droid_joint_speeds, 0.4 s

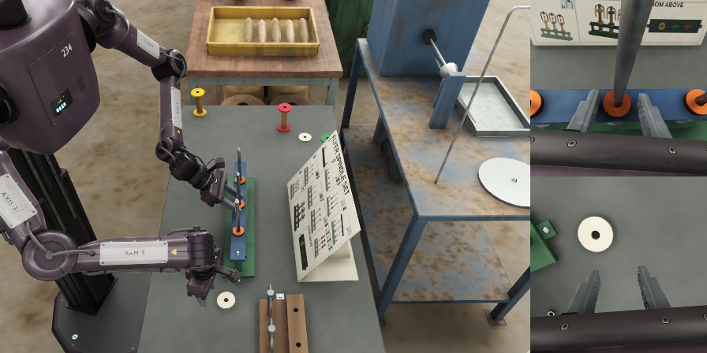R joints 45 25 -64 64 -73 -36 -66, 497 -156 72, 0 0 -100, -1 -100 0, 45. L joints 25 38 -84 97 40 -60 -120, 485 145 108, 72 14 -68, 20 -98 0, 45. Torso joints 871. Base. Camera 789 -678 1124, -18 67 -72, 96 27 2

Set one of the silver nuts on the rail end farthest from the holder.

[0.00, 0.00, 0.00, 0.00, 0.00, 0.00, 0.00, 0.59, 0.06, 0.06, -0.15, 0.21, 0.23, -0.16, -0.14, 0.76, 0.000, 0.000, 0.000, 0.000]
